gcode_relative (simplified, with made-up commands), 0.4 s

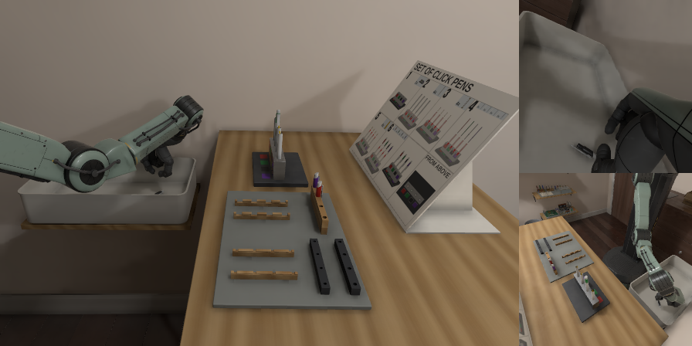R 464 522 696, -3 -3 -100, -69 73 -1, 9, tips 22 36 129, 24 76 131, 8 52 90, -14 49 79. Camera 544 -578 1225, 20 88 -43, 98 -21 3

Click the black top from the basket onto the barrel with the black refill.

G91 G1 X0.1 Y0.2 Z-28.1 A0.0 B0.0 C0.0 S9.1
